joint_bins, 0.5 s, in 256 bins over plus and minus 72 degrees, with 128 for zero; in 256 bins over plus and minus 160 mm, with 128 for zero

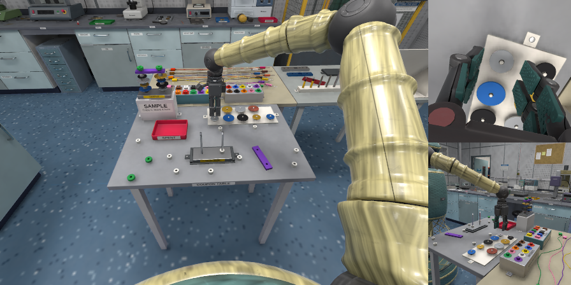R joints 119 29 40 79 -55 -65 -45, 888 -247 77, 0 0 -100, 97 -23 0, 52. Torso joints 521. Camera 131 -24 594, 70 -20 -68, -28 -96 0

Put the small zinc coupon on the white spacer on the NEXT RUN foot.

126 128 128 127 128 129 128 119 128
